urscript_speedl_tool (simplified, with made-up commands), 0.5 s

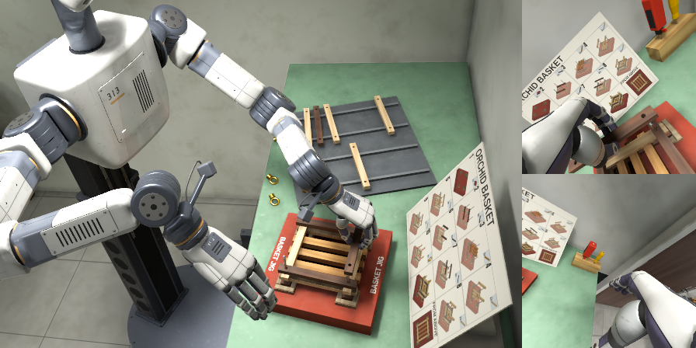R -132 770 511, 0 100 0, 87 0 -50, 96, tips 15 -12 123, 21 106 124, 4 106 125, -13 107 122, -28 104 102. L 95 1021 783, 0 100 0, -94 0 33, 14, tips 15 -32 124, 24 -61 125, 7 -61 125, -10 -43 56, -22 -42 51. Base. Camera 1198, -9 70 71, 99 12 0

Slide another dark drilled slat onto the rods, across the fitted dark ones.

right: speedl(in_tool([0.000, 0.000, 0.000, 0.00, 0.00, 0.00]), a=5)
right: rq_move(0)
right: set_thumb([0.000, 0.000, 0.000])
right: set_index([0.000, 0.000, 0.000])
right: set_middle([0.000, 0.000, 0.000])
right: set_ring([0.000, 0.000, 0.000])
right: set_little([0.000, 0.000, 0.000])
left: speedl(in_tool([0.000, 0.005, 0.008, -0.02, 0.02, 0.03]), a=5)
left: rq_move(255)
left: set_thumb([-0.002, 0.001, 0.001])
left: set_index([0.000, 0.000, 0.000])
left: set_middle([0.000, 0.000, 0.000])
left: set_ring([0.000, 0.000, 0.000])
left: set_little([0.000, 0.000, 0.000])
set_base([0.000, 0.000, 0.000])
